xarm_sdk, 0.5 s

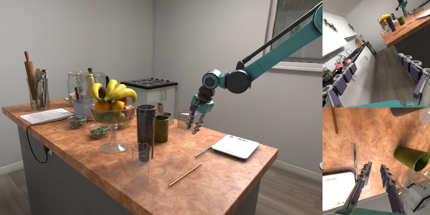R 135 -742 118, -10 -36 -93, -10 -92 37, 28. L 580 35 128, 9 -99 -7, -93 -5 -36, 116. Camera 926 -240 463, -73 -64 -26, -67 75 3
right.set_servo_cartesian([134.5, -741.7, 118.3, 158.2, 3.1, -7.7])
right.set_gripper_position(205)
left.set_servo_cartesian([580.2, 34.9, 128.0, -101.1, -68.3, -164.7])
left.set_gripper_position(850)

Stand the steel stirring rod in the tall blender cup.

right.set_servo_cartesian([130.4, -696.7, 65.8, 173.7, 22.8, -3.0])
left.set_servo_cartesian([580.2, 34.7, 128.0, -100.8, -68.2, -165.0])
